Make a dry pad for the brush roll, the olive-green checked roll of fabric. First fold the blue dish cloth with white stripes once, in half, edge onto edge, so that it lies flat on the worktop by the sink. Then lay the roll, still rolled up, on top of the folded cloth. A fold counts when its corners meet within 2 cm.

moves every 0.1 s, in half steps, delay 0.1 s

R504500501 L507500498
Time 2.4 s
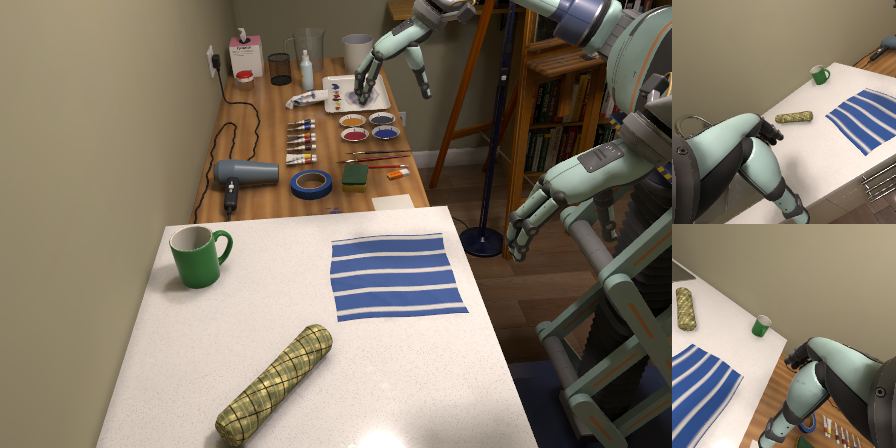C537 R518608492500600501400500494096t515488623i521606624m504606625r487607622e574572571 L560609386500600500600500505096t515512623i521394624m504394625r487393622e655585347

R498510495t500503501i500497501m500496500r500496500
R486528486t500507501i500493501m500493500r500493500
R475548477t500510501i500490501m500490500r500490500
R467562470t500511500i500490500m500490500r500490500
R461572467499500502500t500510500i500491500m500489500r500490500
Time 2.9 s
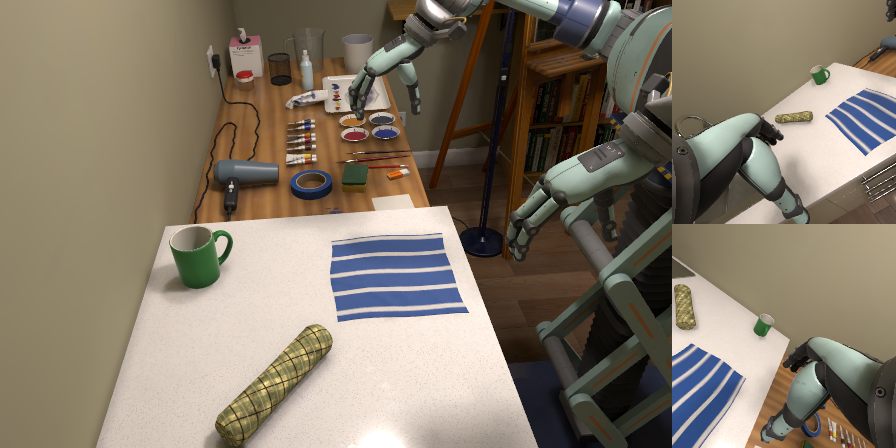C537 R514616489500600501400500494085t515497624i521596626m504597625r488597622e571575569 L560609385501600500600499505096t515512623i521394624m504394625r487393622e655585347

R461574467t500510500i500490500m500489500r500490500
R462576466t500510500i500490500m500489500r500489500
R464578466t500511500i500489500m500490500r500489500
R467578470t500511500i500489500m500490500r500489500
R468580472t500510500i500490500m500490500r500490500
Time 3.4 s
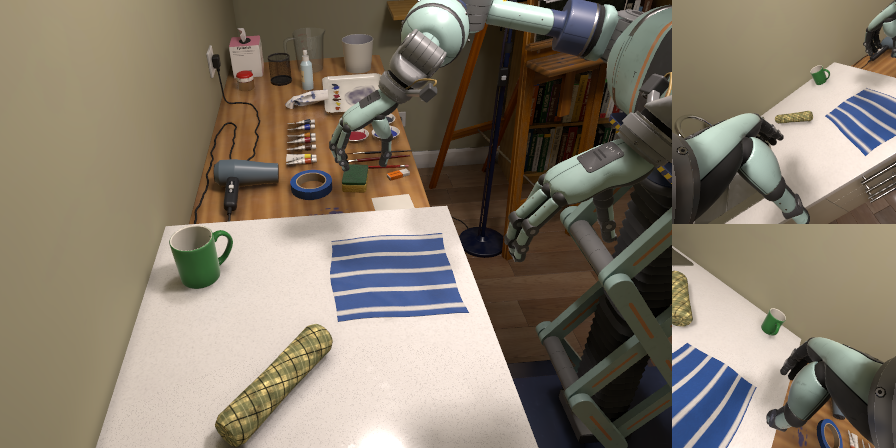C537 R502637479500600500400500494052t515513624i521580626m504580625r488580622e566587558 L560609385501600500600499505096t515512623i521394624m504394625r487393622e655585347

R471582476t500503500i500495500m500495500r500495500
R476582480t500502500i500497500m500496500r500497500
R483572483t500499500m500499500
R488556487t500509499i500494499m500497500
R494534493t500501500i500499500m500499500
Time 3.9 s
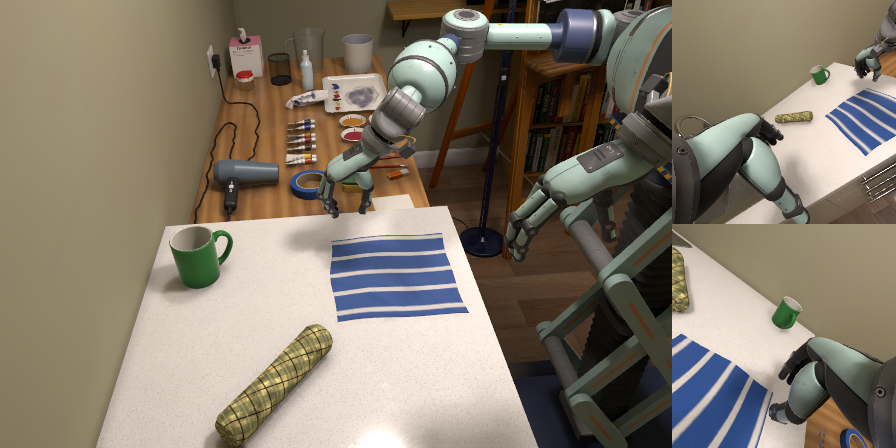C537 R494659473500600500400500494037t515519624i521571626m504572625r488572622e563599548 L560609385501600500600499505096t515512623i521394624m504394625r487393622e655585347

Rt500503500i500499500m500499500
Rt500499500i500502500m500501500
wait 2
R504498500i500501500
hold
R507496498
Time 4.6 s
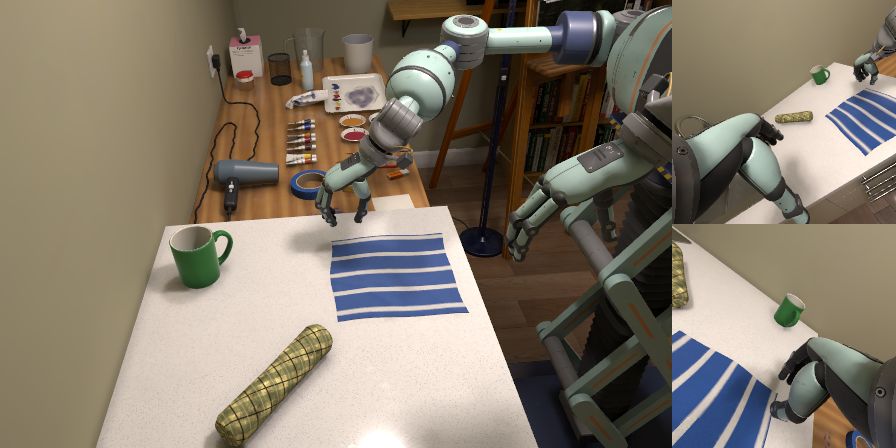C537 R493662472499600500400499494034t515523624i521571625m504572625r488572622e563602546 L560609385501600500600499505096t515512623i521394624m504394625r487393622e655585347

hold
hold
hold
R507518505
R506538507
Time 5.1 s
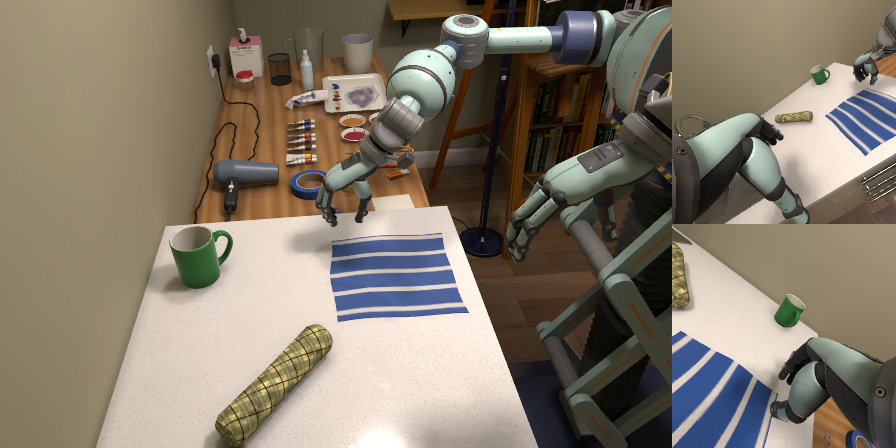C537 R494662472499600500400499494034t515523624i521571625m504572625r488572622e563601546 L560609385501600500600499505096t515512623i521394624m504394625r487393622e655585347

R506546507
R504542506
R505540504
R506532502
R506518500
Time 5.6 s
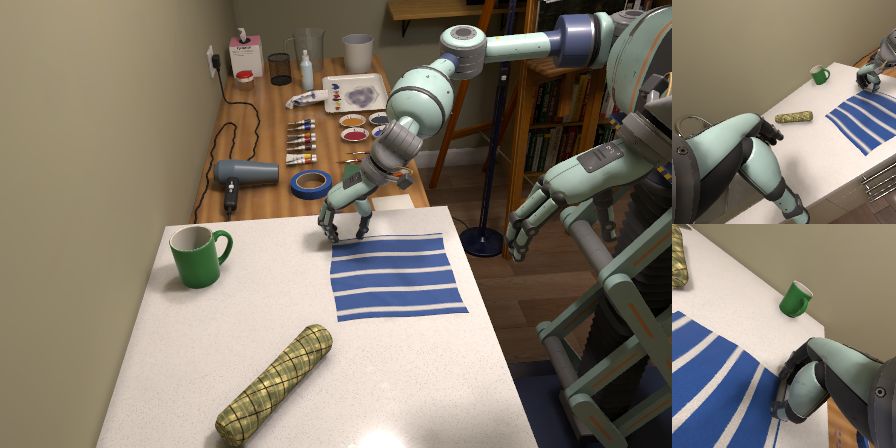C537 R494674473500600500400500494034t515523624i521571625m504572625r488572622e563607547 L560609385501600500600499505096t515512623i521394624m504394625r487393622e655585347

hold
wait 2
R504500501
R504504501
R504506501
R504506500
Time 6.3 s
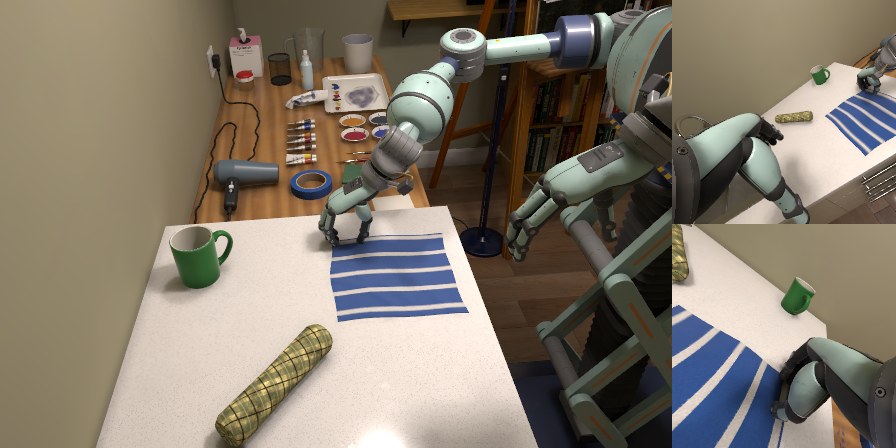C537 R494676474499600500400500494034t515523624i521571625m504572625r488572622e563609547 L560609385501600500600499505096t515512623i521394624m504394625r487393622e655585347

R506508500
hold
hold
R504508501
Rt500499501
R504508501499500497500t500500501i500499500m500499500r500498500
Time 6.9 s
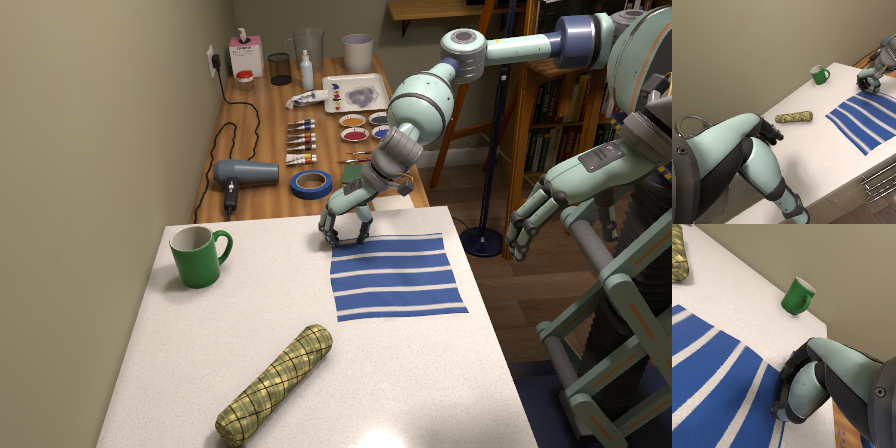C537 R494676473499600500400499494034t515523624i521571625m504571625r488572622e563609546 L560609385501600500600499505096t515512623i521394624m504394625r487393622e655585347

Rt500504500i500496500m500495500r500495500
Rt500505500r500495500
Rt500506500i500496500m500496500r500495500
Ri500496500m500496500r500495500
R506510502t501505500i500496500m500496500r500495500
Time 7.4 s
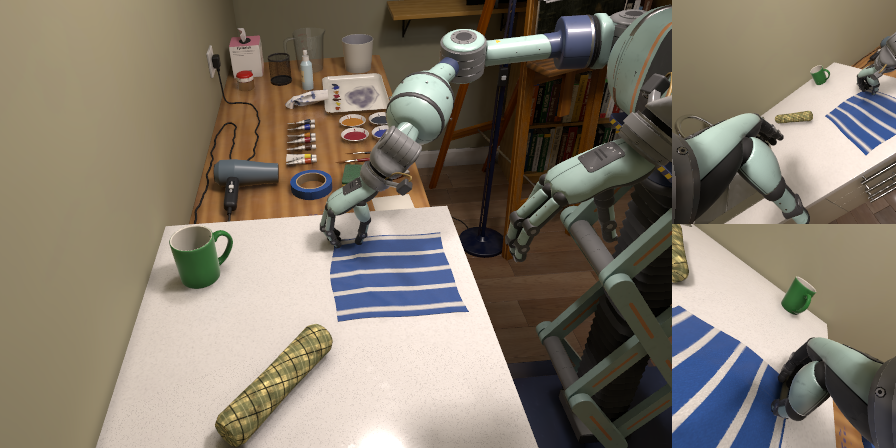C537 R494676473500600499400500494025t514526625i521567625m504566625r488566622e563609546 L560608385501600500600499505096t515512623i521394624m504394625r487393622e655585347

Rt501506499i500496500m500496500r500495500
R506508502i500496500m500496500r500495500
Rt500505500i500496500m500496500r500495500
R504508501i500496500m500496500r500495500
Rt500503500i500496500m500496500r500495500
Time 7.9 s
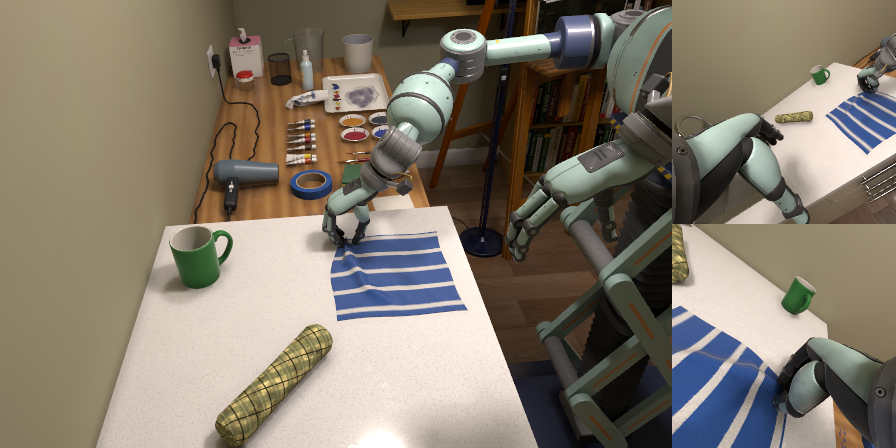C537 R494676473500600499400500494013t515532624i521560625m504559625r488558622e563609547 L560609385501600500600499505096t515512623i521394624m504394625r487393622e655585347

Rt500505500i500496500m500496500r500494500
Rt500505500i500496500m500496500r500494500
Rt500505500i500496500m500496500r500494500
Rt500506500i500495500m500496500r500495500
Rt500506500i500495500m500496501
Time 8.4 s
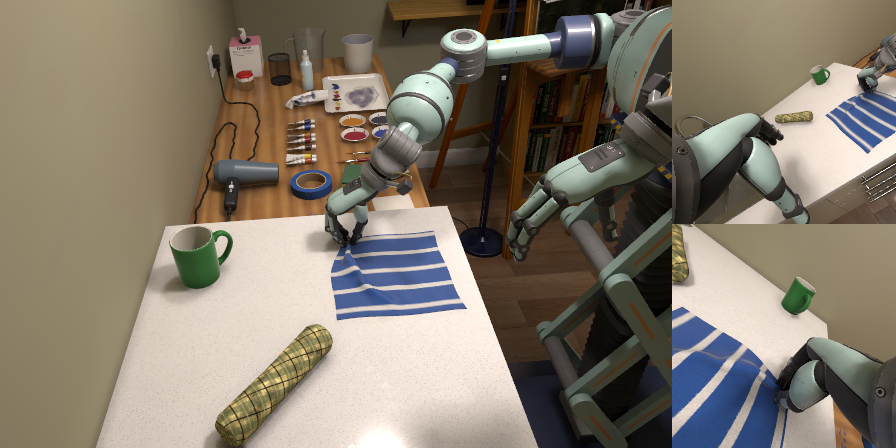C537 R494676473500600499400500494002t515537625i521554625m504553625r487549622e563609546 L560608385501600500600499505096t515512623i521394624m504394625r487393622e655585347

Rt500506500i500495500m500496501
Rt500502499i500494499m500495500
R506510502t501512496i500493497m500497498
Rt503528489i498486494m500493496
Rt505540480i497479490m501490494
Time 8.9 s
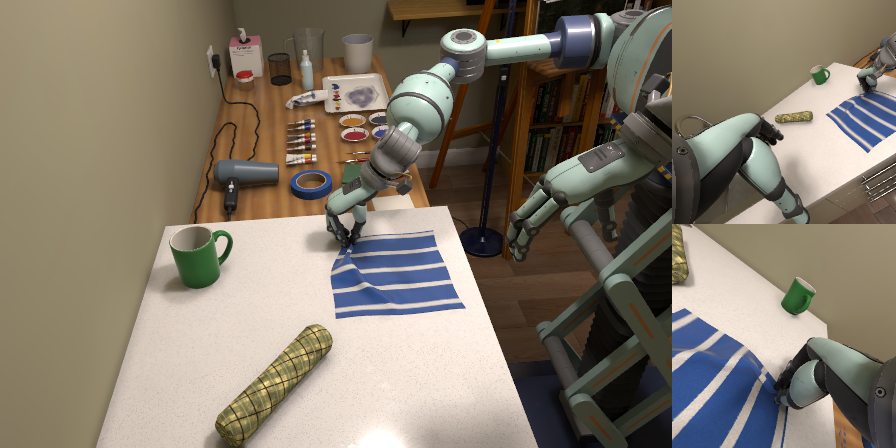C537 R494676473500600499400500494000t514538625i521551626m504550626r488547622e563609546 L560609385501600500600499505096t515512623i521394624m504394625r487393622e655585347

R506508502t506542478i498477489m501488494
Ri499476488
Rm499488493
hold
hold
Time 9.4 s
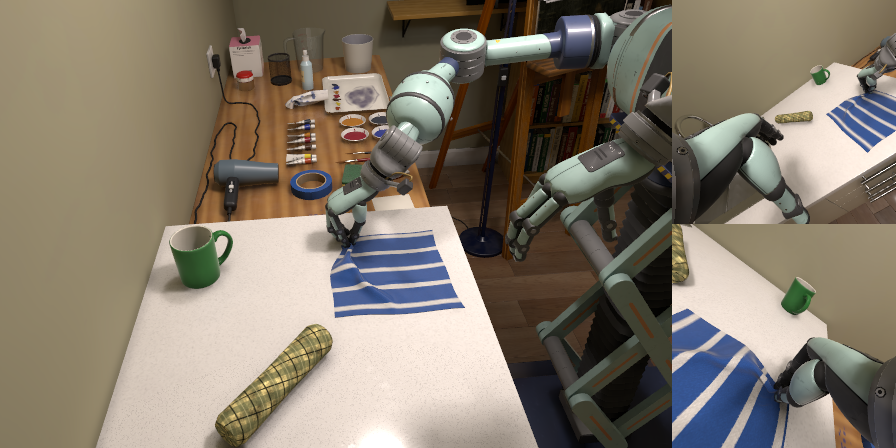C537 R494676473500600499400500494000t514540625i522550625m504550626r488547622e563609546 L560608386501600500600499505096t515512623i521394624m504394625r487393622e655585347

hold
hold
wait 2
R512482503501500503500
R519466506502500507500
R534454507500500515500
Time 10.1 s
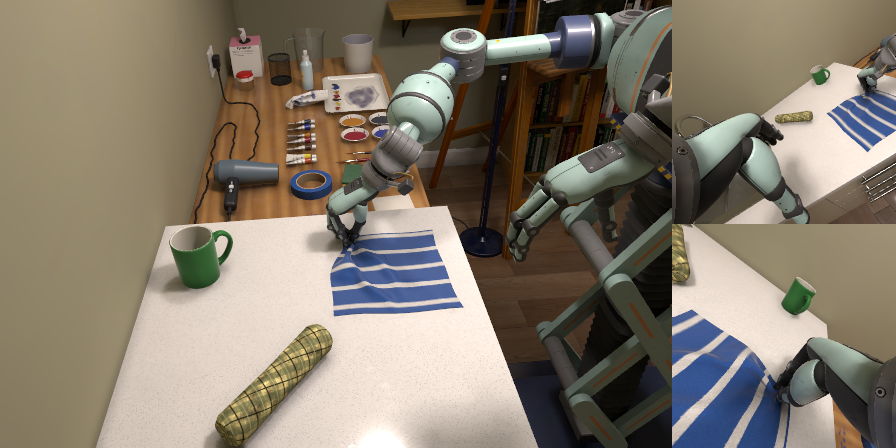C537 R495675473499600500400499494000t513541625i521549625m502550625r488547622e563608547 L560609385501600500600499505096t515512623i521394624m504394625r487393622e655585347

R552454510500500522500
R570462513499500523500
R583476514499500523500
R575490511500500517500
R560502507499500508500
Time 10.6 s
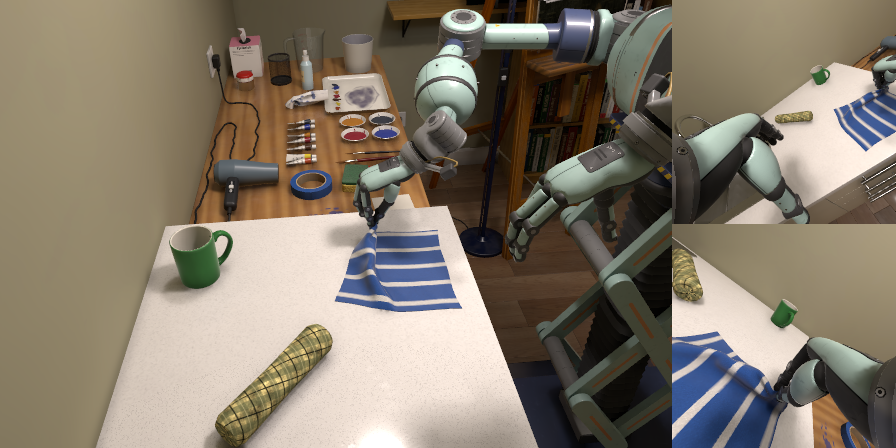C537 R509665476480598499402480494000t513541625i521549625m501550625r488547622e564602558 L560608385501600500600499505096t515512623i521394624m504394625r487393622e655585347

R535504503
R514502501500500500500
hold
R502498501
hold
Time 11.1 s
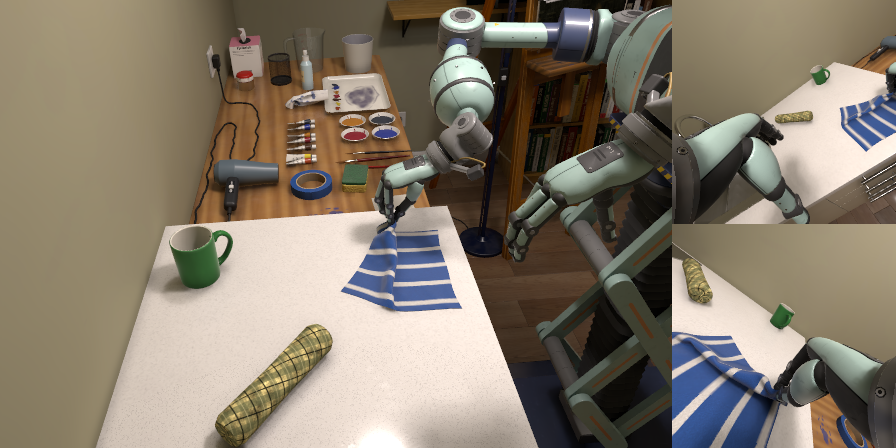C537 R517665477476597498403476494000t513541625i521549625m501550625r488547622e564602560 L560609385501600500600499505096t515512623i521394624m504394625r487393622e655585347

hold
hold
R521504502501502498500
R537510504502502494500
R542514504501502492500
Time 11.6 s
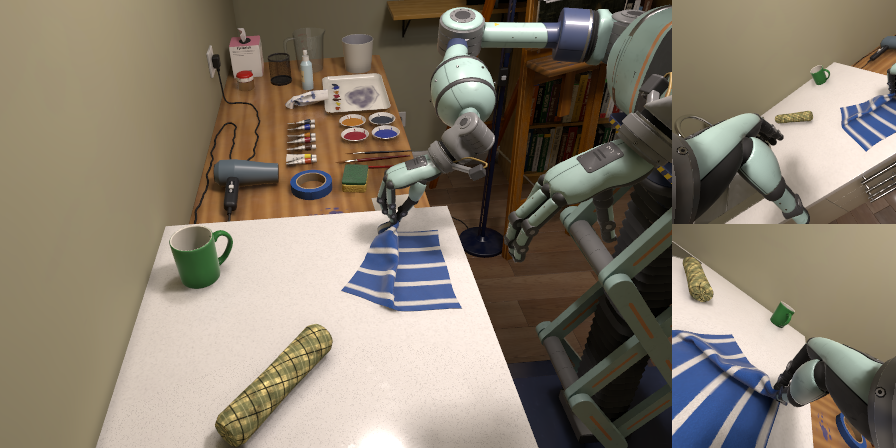C537 R519666477477597499403477495000t513541625i521549625m501550625r488547622e564602560 L560609385501600500600499505096t515512623i521394624m504394625r487393622e655585347

R537516504500502489500
R531520504500502489500
R520522504501502492500
R514524503501500492500
R512524503501500492500
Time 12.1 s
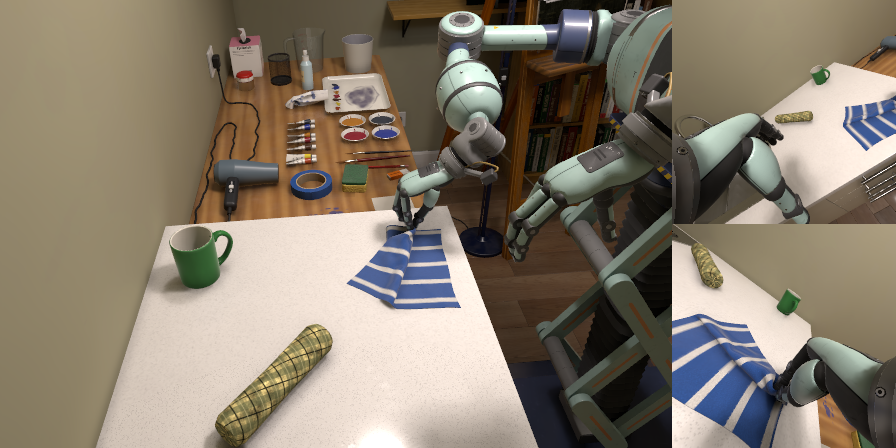C537 R527671478486599500401486496000t513541625i521549625m501550625r488547622e564604560 L560609385501600500600499505096t515512623i521394624m504394625r487393622e655585347

R508514501500500494500
hold
hold
R504498501t507539479i497479489
Rt505528486i498487493m503494496r500505500
Rt503505496i499504499m502507499r500510500
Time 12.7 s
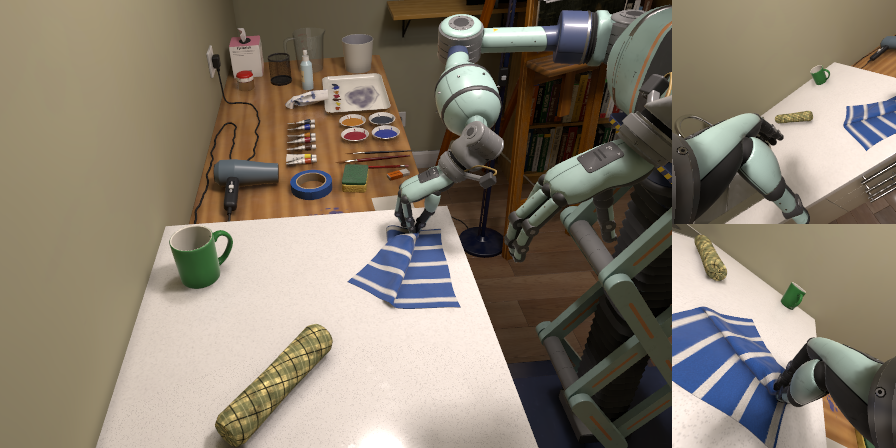C537 R528674478490599500401490496000t513541625i522549625m502550625r488547622e564606560 L560609385501600500600499505096t515512623i521394624m504394625r487393622e655585347

Rt502488499i499515500m501514500r499518500
Rt502485500i499518501m501515500r500515500
Rt502484501i500514500
Rt500494501i500505500m501504500
Ri500499500
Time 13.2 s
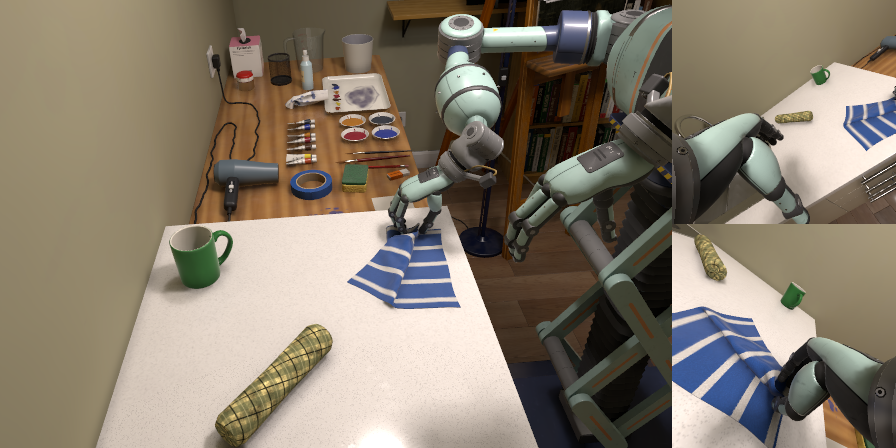C537 R528674479490599500401490496026t515527624i521568625m504567625r487566622e564606560 L560609385501600500600499505096t515512623i521394624m504394625r487393622e655585347

R503496499t500499500i500501500m500501500r500503500
R503478499t500496500i500504500m500504500r500506500
R503458499
R497442492501498498500
R487440480501496496500
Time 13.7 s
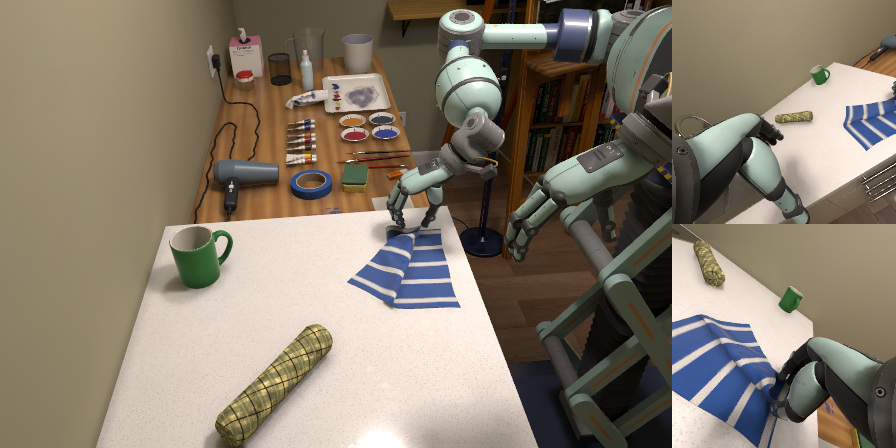C537 R528668478490599500401490496033t515523624i521571625m504571625r487572622e564603561 L560609385501600500600499505096t515512623i521394624m504394625r487393622e655585347

R466456456500494496500
R450478437501490492500
R442496430502488490500
R440504429499488491500
R442508430498490493500
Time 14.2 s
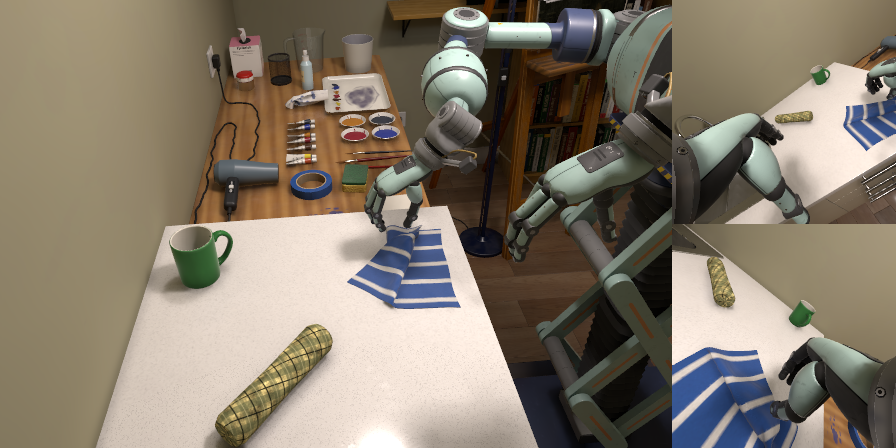C537 R515661464497600501401497487033t515523624i521571625m504571625r487572622e563599549 L560609385501600500600499505096t515512623i521394624m504394625r487393622e655585347

R448510436500492496500
R460512450e507544423
R473512466e509550439 Le493470508
R490508483e507538460
R499500497
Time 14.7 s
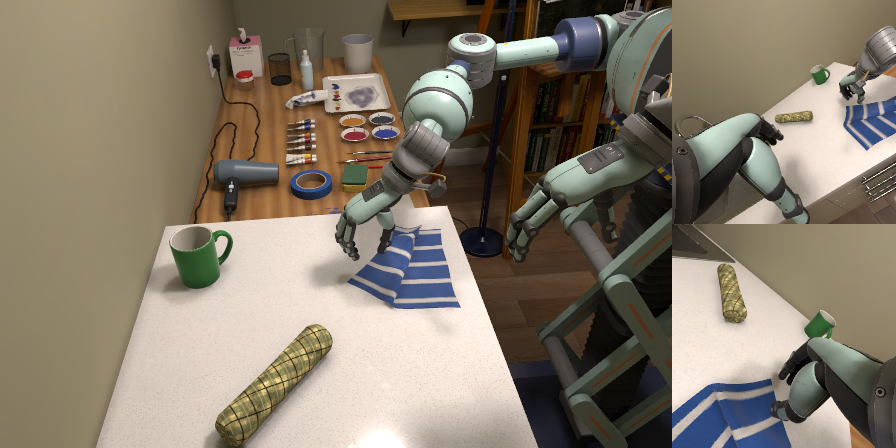C537 R503664449501600500401501483033t515523624i521571625m504571625r487572622e564606531 L560609385501600500600499505096t515512623i521394624m504394625r487393622e655585347

hold
hold
hold
hold
R502514494500508500500
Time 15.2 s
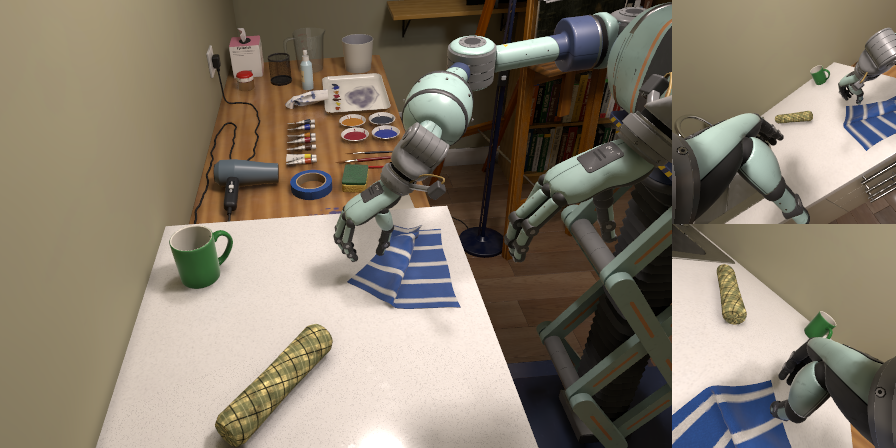C537 R503664449500600500401500483033t515523624i521571625m504571625r487572622e564607530 L560609385501600500600499505096t515512623i521394624m504394625r487393622e655585347

R500528489500514500500
R503534488500514500500
R501532492500510500500
R503532497500506500500
R504528501e512536481
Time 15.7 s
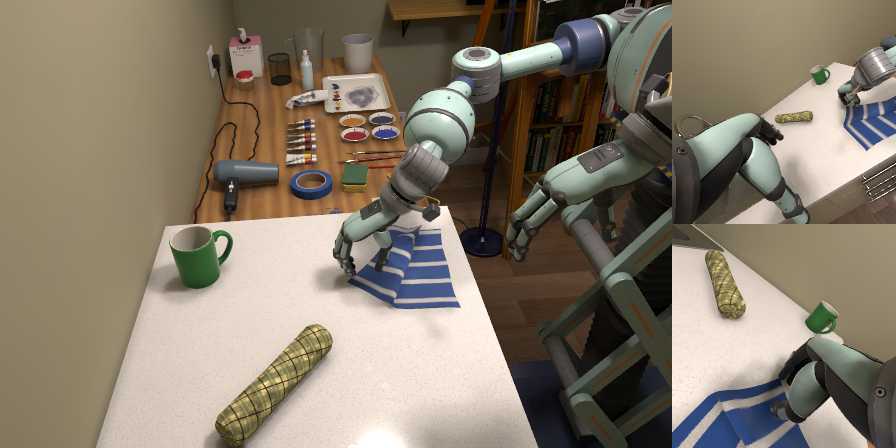C537 R502672447501600500400501493033t515523624i521571625m504571625r487572622e566611524 L560609385501600500600499505096t515512623i521394624m504394625r487393622e655585347

R504514501
hold
hold
hold
R506498502
R506502502
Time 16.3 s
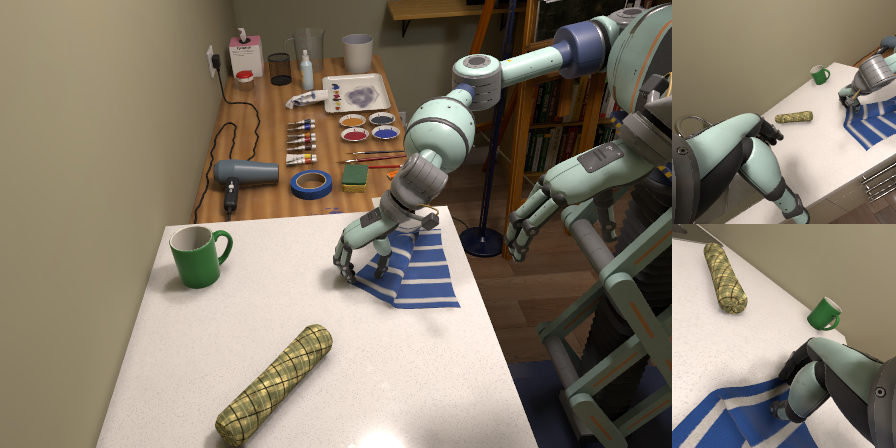C537 R502675446500600500400500493033t515523624i521571625m504571625r487572622e566614523 L560609385501600500600499505096t515512623i521394624m504394625r487393622e655585347

R506504502
R506506502
R506506502
R506508502
Rm500500501
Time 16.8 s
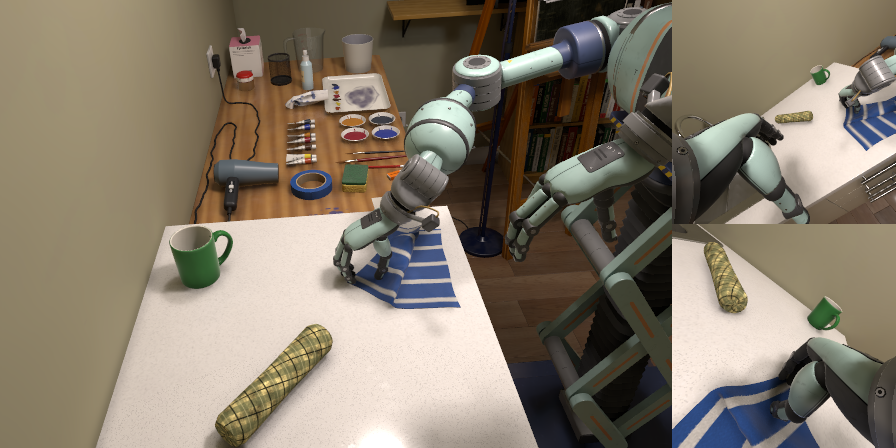C537 R502676447500600500400500493033t515523624i521571625m504571625r487572622e566615523 L560608386501600500600499505096t515512623i521394624m504394625r487393622e655585347

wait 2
Rt500504500i500497500m500497500r500496500
Rt500505500i500496500m500495500r500494500
Rt500505500i500495500r500494500
Rt500505500i500496500m500496500r500494500
Rt500505500i500496500m500496500r500494500
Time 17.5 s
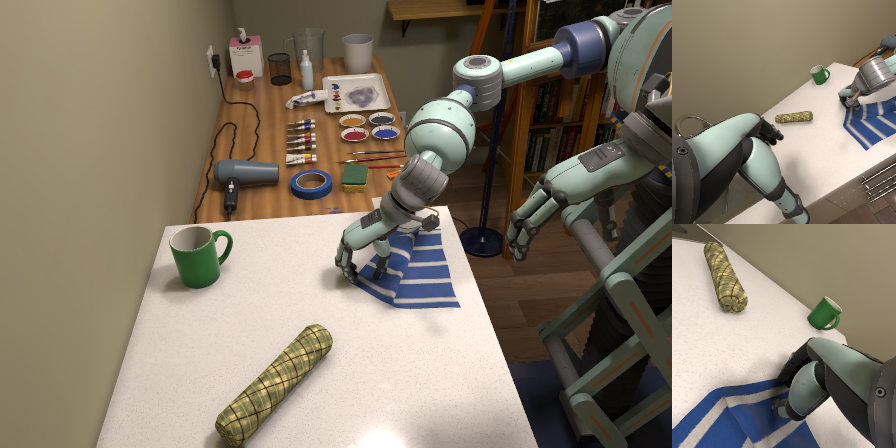C537 R502676447500600500400500493025t515526624i521567625m504566625r487566622e566615523 L560608386501600500600499505096t515512623i521394624m504394625r487393622e655585347

Rt500505500i500496500m500496500r500494500
Rt500505500i500496500m500496500r500494500
Rt501505500i500496500m500496500r500494500
Rt501505500i500496500m500496500r500494500
R504506501t501506500i500496500m500496500r500494500
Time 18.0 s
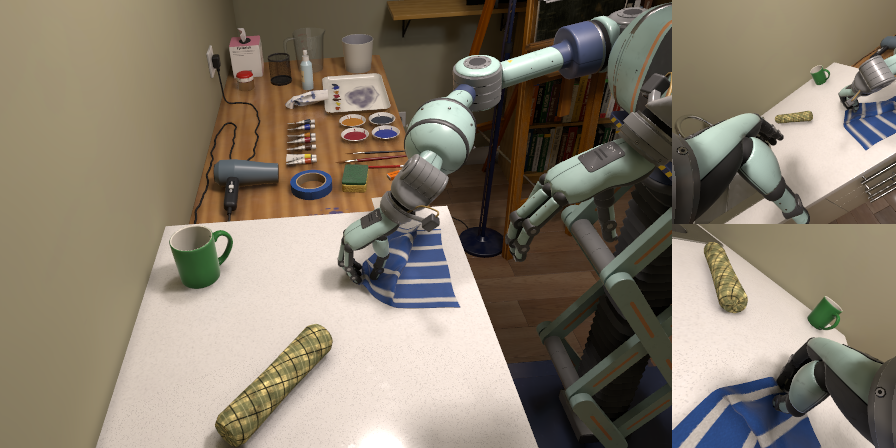C537 R502676447500600500400500493013t515532625i521561625m504560625r487556622e566615523 L560608386501600500600499505096t515512623i521394624m504394625r487393622e655585347

Rt500506500i500495500m500496500r500494499
R506508502t500506500i500495500m500496500r500494499
R506508502t500506499i500495500m500496500r500495500
Rt501506499i500495500m500496500
Rt500506500i500495500m500496500
